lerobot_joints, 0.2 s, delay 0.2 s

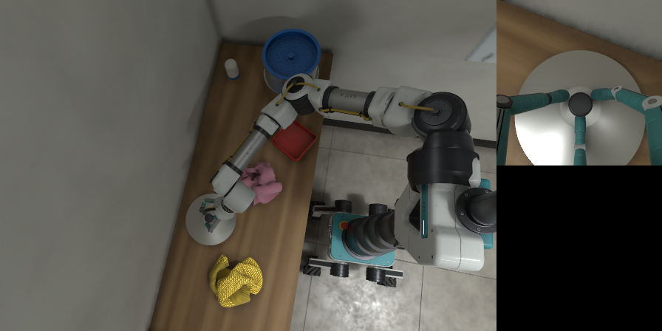R joints 60 25 -80 85 -140 60 -15, 644 29 38, 51 19 -84, -8 -96 -27, 32, tips 0 -22 199, 21 13 200, -18 12 199. Torso joints 444. Base. Camera 325 131 1276, 15 -25 -96, -98 -13 -12
{"j1.pos": 60.4, "j2.pos": 25.4, "j3.pos": -79.7, "j4.pos": 84.9, "j5.pos": -139.5, "j6.pos": 59.6, "j7.pos": -15.2, "grip.pos": 18, "thumb_x.pos": 0.0, "thumb_y.pos": -21.8, "thumb_z.pos": 199.1, "index_x.pos": 20.6, "index_y.pos": 12.8, "index_z.pos": 199.8, "middle_x.pos": -17.7, "middle_y.pos": 11.9, "middle_z.pos": 199.3, "t1.pos": 444.0, "forward.pos": 0.0, "left.pos": 0.0, "turn_left.pos": 0.0}

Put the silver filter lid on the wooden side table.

{"j1.pos": 60.6, "j2.pos": 25.8, "j3.pos": -79.6, "j4.pos": 85.8, "j5.pos": -139.4, "j6.pos": 60.1, "j7.pos": -15.0, "grip.pos": 25, "thumb_x.pos": 0.0, "thumb_y.pos": -27.3, "thumb_z.pos": 199.1, "index_x.pos": 24.7, "index_y.pos": 14.9, "index_z.pos": 199.8, "middle_x.pos": -27.6, "middle_y.pos": 14.8, "middle_z.pos": 199.6, "t1.pos": 444.0, "forward.pos": 0.1, "left.pos": 0.1, "turn_left.pos": 0.0}
